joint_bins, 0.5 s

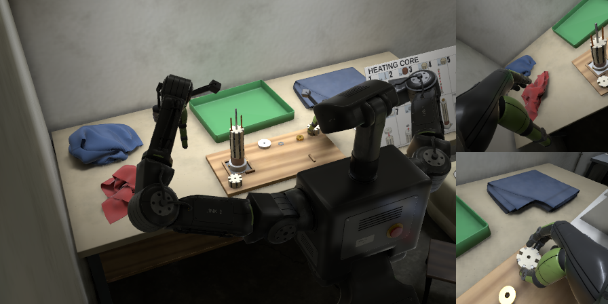R joints 105 36 -119 103 49 -76 151, 590 -201 43, 45 23 -87, 46 -89 0, 38, tips 16 20 124, 24 73 125, 6 73 125, -10 41 63, -21 40 56. L joints 4 114 34 109 109 -82 32, 378 354 327, 0 0 -100, -100 0 0, 96, tips 15 12 123, 21 -106 124, 4 -106 125, -13 -107 122, -28 -104 102. Torso joints 296. Base. Camera -787 631 1180, 74 -27 -62, -37 -93 -4

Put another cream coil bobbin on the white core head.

151 134 136 140 146 135 100 61 128 129 127 128 127 127 128 127 128 128 129 125 128 129 126 128 128 128 128 128 128 128 255 128 128 128 128 128 128 128 128 128 128 128 128 128 128 128 128 128 128 128
